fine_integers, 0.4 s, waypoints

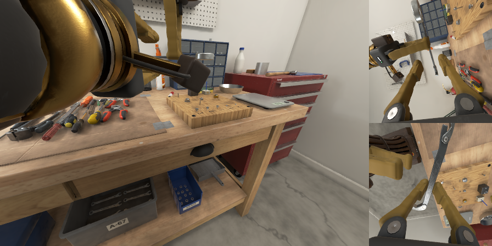R 459 -138 191, 0 0 -100, 87 -50 0, 12. L 418 -78 183, 87 -50 0, 0 0 -100, 36. Camera 173 -37 172, 82 -36 -44, -40 -92 1
45855,-13840,19085,27170,15758,35,1194,41773,-7757,18277,-9203,15790,-15817,3612

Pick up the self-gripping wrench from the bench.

45867,-13848,19136,27170,15760,27,30,46806,-10593,18301,-9206,15800,-15821,3612
